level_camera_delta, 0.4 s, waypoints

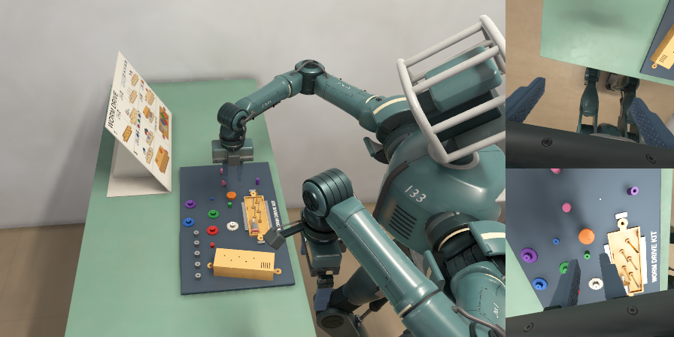R -37 935 1025, 0 100 0, 99 0 12, 26. L 125 720 530, 0 100 0, -11 0 99, 110. Base. Camera 1047, 1 66 75, 100 -2 0

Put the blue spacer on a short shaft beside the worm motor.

R439526507500500500503 L500500500 B500500500
